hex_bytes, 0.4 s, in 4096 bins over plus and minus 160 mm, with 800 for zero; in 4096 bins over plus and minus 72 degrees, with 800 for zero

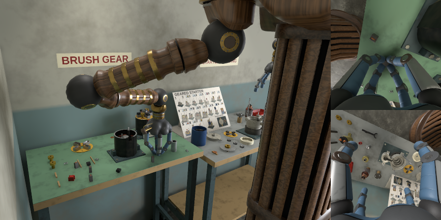R 702 313 1468, 0 100 0, -99 0 -16, 195, tips 0 -110 179, 109 0 179, 0 109 179, -109 0 179. L -21 555 1040, 0 100 0, -99 0 -15, 13, tips 0 17 178, 16 0 179, 0 -16 179, -16 0 179. Base. Camera 1373, 1 31 95, 100 -3 0

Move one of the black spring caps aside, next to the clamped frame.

800800800800800800000800800800800800800800800800800800800800800800800800800EA680086682D88A80283D80177883C76C801841800800800
